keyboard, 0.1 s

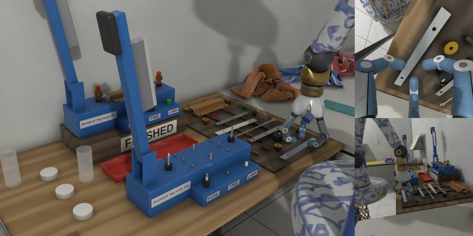R 373 498 904, 0 100 -1, -67 0 75, 36, tips 0 -26 133, 22 13 132, -22 13 132. Base. Camera 528, 1 43 90, 100 -3 0

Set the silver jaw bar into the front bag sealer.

> d1 f7
